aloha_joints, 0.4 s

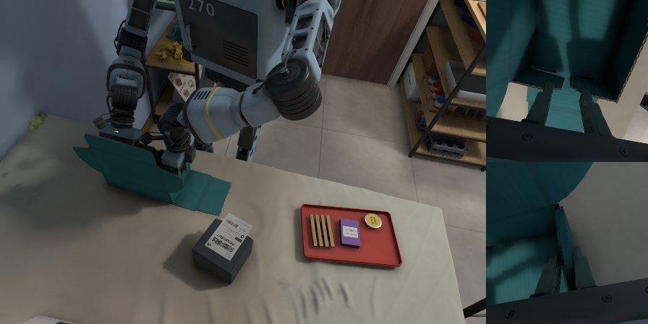R joints 25 18 -40 99 7 -65 30, 474 -112 42, 58 16 -80, 25 -97 -2, 18. L joints 92 21 -117 94 78 -60 1, 413 87 75, 1 -2 -100, -98 -22 -1, 37. Torso joints 506. Base. Camera 866 504 863, -58 -28 -77, -50 86 7
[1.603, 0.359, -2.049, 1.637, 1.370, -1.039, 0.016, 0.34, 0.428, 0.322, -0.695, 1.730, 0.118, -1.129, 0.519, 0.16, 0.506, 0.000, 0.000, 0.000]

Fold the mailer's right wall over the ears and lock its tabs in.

[1.602, 0.364, -2.053, 1.642, 1.367, -1.045, 0.018, 0.40, 0.433, 0.308, -0.703, 1.725, 0.086, -1.149, 0.526, 0.30, 0.505, 0.000, 0.000, 0.000]
